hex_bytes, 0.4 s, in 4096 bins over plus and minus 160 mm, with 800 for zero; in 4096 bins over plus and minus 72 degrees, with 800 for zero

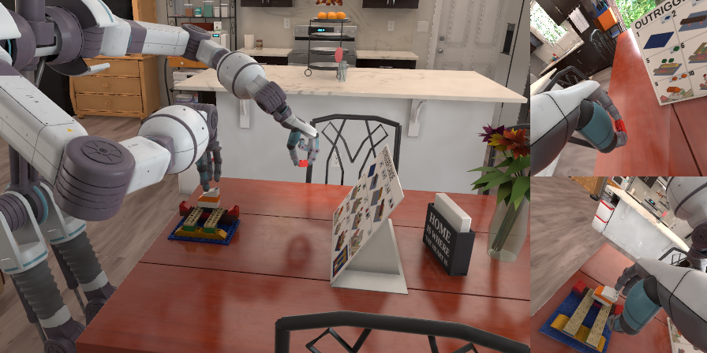R -165 506 1258, 3 100 1, 16 -1 99, 57, tips 21 20 153, 34 98 154, 9 97 154. L 138 515 1476, 1 100 2, -98 1 -21, 13, tips 21 -35 153, 24 -80 155, 9 -55 78. Base. Camera 1452, 0 36 93, 100 -1 0

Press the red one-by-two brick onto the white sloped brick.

75C2629818048108018418008008008008008008008008009B7C417F980C7F8B5EFFF800800800800800800800800800800800800
